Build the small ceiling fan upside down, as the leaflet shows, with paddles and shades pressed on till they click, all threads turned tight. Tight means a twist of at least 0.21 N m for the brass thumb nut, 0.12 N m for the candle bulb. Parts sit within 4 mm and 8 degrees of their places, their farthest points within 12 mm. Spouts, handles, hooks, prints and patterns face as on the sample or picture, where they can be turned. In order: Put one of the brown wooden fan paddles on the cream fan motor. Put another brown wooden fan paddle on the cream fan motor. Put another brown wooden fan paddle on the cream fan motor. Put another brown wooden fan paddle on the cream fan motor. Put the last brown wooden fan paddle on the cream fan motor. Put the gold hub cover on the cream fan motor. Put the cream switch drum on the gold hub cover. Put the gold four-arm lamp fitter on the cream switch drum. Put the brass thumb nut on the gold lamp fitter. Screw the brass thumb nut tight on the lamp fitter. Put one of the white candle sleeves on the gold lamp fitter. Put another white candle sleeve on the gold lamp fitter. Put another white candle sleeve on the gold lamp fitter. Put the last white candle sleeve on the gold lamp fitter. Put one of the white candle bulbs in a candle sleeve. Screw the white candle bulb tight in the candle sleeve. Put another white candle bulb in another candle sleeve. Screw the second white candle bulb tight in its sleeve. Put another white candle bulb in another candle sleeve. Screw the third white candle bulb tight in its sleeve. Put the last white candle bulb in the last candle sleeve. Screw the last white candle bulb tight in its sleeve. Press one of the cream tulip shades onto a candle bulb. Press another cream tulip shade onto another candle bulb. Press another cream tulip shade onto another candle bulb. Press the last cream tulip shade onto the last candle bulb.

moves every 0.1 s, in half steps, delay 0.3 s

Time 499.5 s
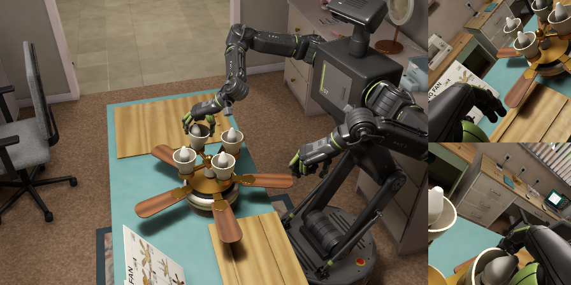C539 R478737561485599501402485510069t515504625i524588626m506589625r490543556l478542551e515685632 L561714477500600501599500483049t515485624i524422625m506421626r491460566l478461560e651695469

R484506500498498484500
R488502501499498490500
hold
hold
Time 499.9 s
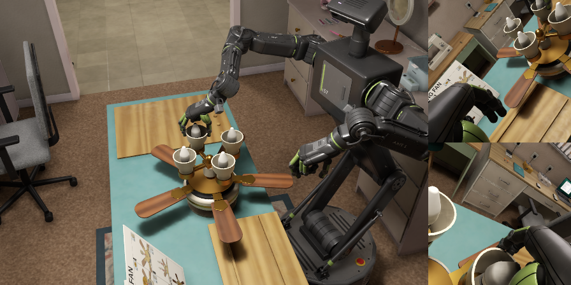C539 R475738561498600500400498510069t515504625i524588626m506589625r490543556l478542551e514687633 L561714477500600501599500483049t515485624i524422625m506421626r491460566l478461560e651695469

hold
R496510500t501536495i499481498m500482497r500500501l500500501
R496516500t503553487i498472496m500474494
R496520502t504554486i498471496m500473494e499494508
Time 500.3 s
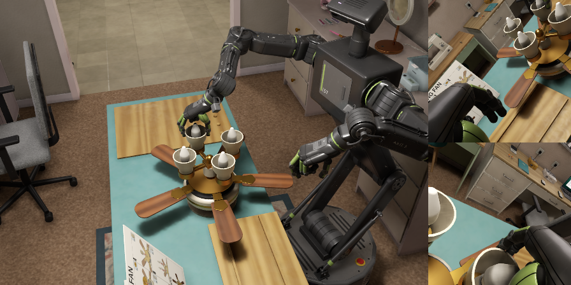C539 R475738561499600500400499509069t515504625i524588626m506589625r490543556l478542551e514687633 L561714477500600501599500483049t515485624i524422625m506421626r491460566l478461560e651695469

R496524500t505555485i498470496m499472493r500501499l500500499e499496508
R496528500e499498510
R496534500t506554484i497470495m499471493
R496540502
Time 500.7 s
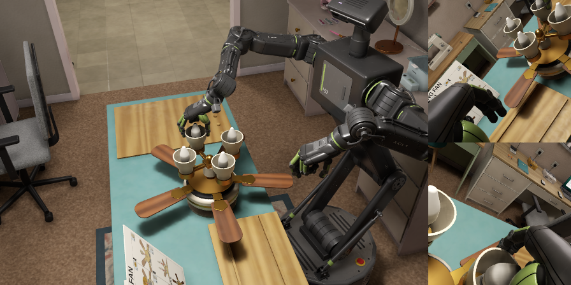C539 R475738561498600499400499510068t513505625i524587625m507589625r490543556l478542552e514687633 L562713477500600501599500483049t515485624i524422625m506421626r491460566l478461560e651695469

R496542502
R496542502
R496542500502500496500
hold
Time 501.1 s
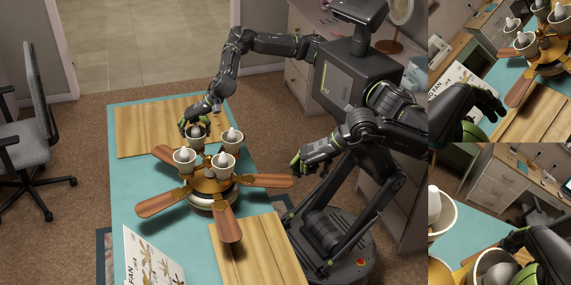C539 R475739561498600498400498510067t512505624i523587625m506588625r490543556l478542551e514687633 L562713477500600501599500483049t515485624i524422625m506421626r491460566l478461560e650695469

hold
R498532500t507552487i498473496m499474494
R498524502t506544492i499477498m500478496
R498518500t505535496i499482499m500482498
R498510500t504527498i499486499m500487498
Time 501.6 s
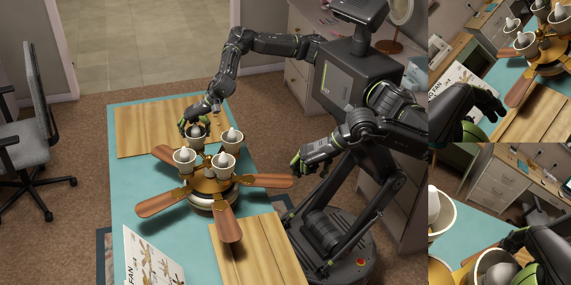C539 R475739561498600498400498510067t512505624i523587625m506588625r490543556l478542551e514687632 L562713477500600501599500483049t515485624i524422625m506421626r491460566l478461560e650695469

R498502500t503523499i499488500m500489499
R498498500t503520500i499490500m500490499
R498496500t503518500i499491500m500491499
Rt503517500m500492499
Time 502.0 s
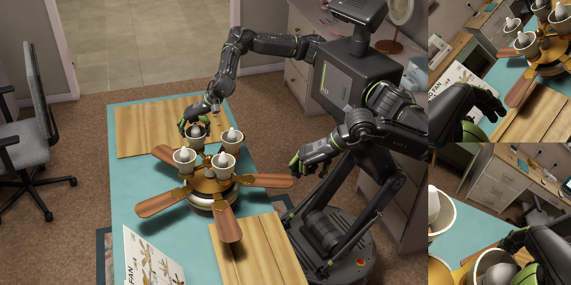C539 R475739561499600499400499510069t512504624i524587625m506588625r490543556l478542551e514687633 L561714477500600501599500483049t515485624i524422625m506421626r491460566l478461560e650695469

Rt502516500i500492500
Rt502515500
Rt501511500i499494500m500494500
Rt500504500i499498500m500498500
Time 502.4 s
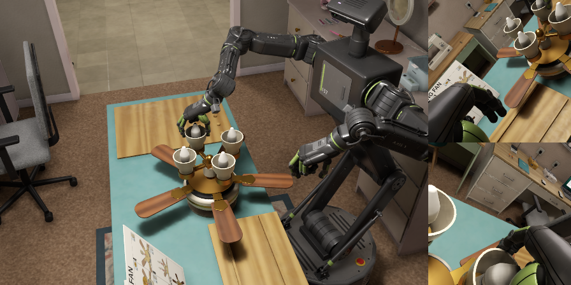C539 R475739561499600500400499509070t513504624i524588625m507589625r490543556l478542551e514687633 L561714477500600501599500483049t515485624i524422625m506421626r491460566l478461560e651695469

R498496500t500499500i500501500m500501500
Rt500497500i500503500m500503500
R496494500t500495500i500504500m500504500
R496484500t501488499i499510500m500511499r500498504l501498504
R498468500t502492500i500510500m500510500l500499503
R504448504m499506500r500498507l501498506
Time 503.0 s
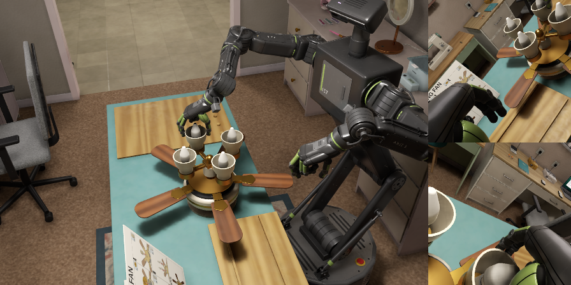C539 R475737561499600499400499509076t513501624i524591625m507592625r490543556l478542551e514686633 L561713477500600501599500483049t515485624i524422625m506421626r491460566l478461560e651695469

R511434513r500500504l500500503e511452523
R525430525m500499500r500500504l500500503
R542440535l500500502
R550456540r500500502
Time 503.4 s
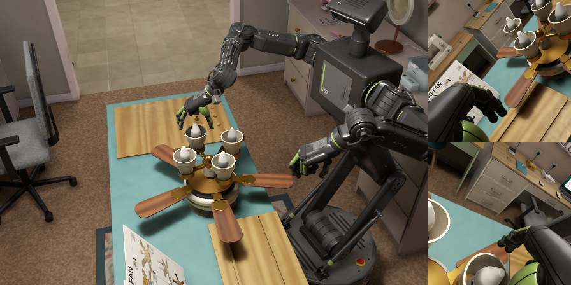C539 R476728561499600499400499509095t515492624i524602625m506602625r490541562l478539556e515683633 L561714477500600501599500483049t515485624i524422625m506421626r491460566l478461560e651695469

R548470540l501500501
R537482530r500499501l501500501
R522490519r500499501
R509496509
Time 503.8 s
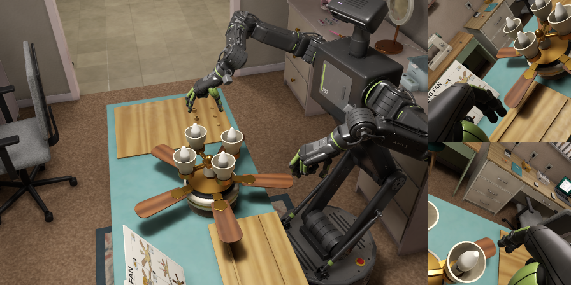C539 R486716569499600499400499509095t515492624i524602625m507601625r490541565l478540558e517675641 L561713477500600501599500483049t515485624i524422625m506421626r491460566l478461560e651695469

hold
hold
hold
hold
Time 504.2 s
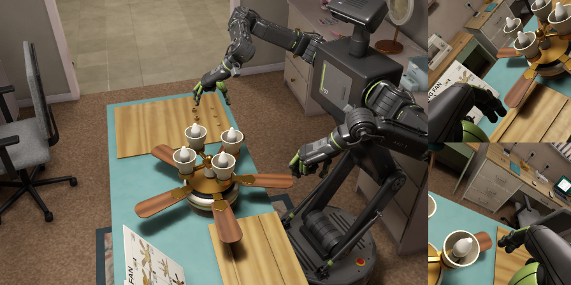C539 R492713573499600499400499509095t515492624i524602625m507601625r490540566l479539559e518673646 L561714477500600501599500483049t515485624i524422625m506421626r491460566l478461560e651695469

hold
R494504501
hold
hold
R496504500
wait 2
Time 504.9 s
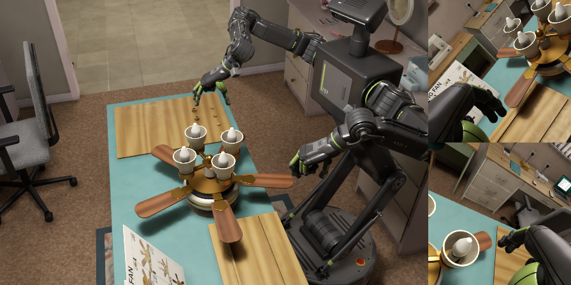C539 R491713573499600500400499509095t515492624i524602625m507601625r490540566l479539559e518673646 L561714477500600501599500483049t515485624i524422625m506421626r491460566l478461560e651695469

hold
hold
hold
hold
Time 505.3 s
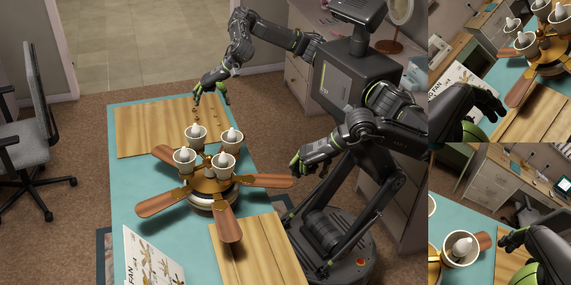C539 R491713573499600500400499509095t515492624i524602625m507601625r490540566l479539559e518673646 L561714477500600501599500483049t515485624i524422625m506421626r491460566l478461560e651695469

hold
hold
hold
hold
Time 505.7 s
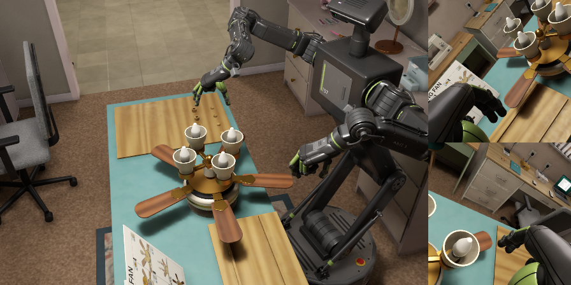C539 R491713573499600500400499509095t515492624i524602625m507601625r490540566l479539559e518673646 L561714477500600501599500483049t515485624i524422625m506421626r491460566l478461560e651695469

done
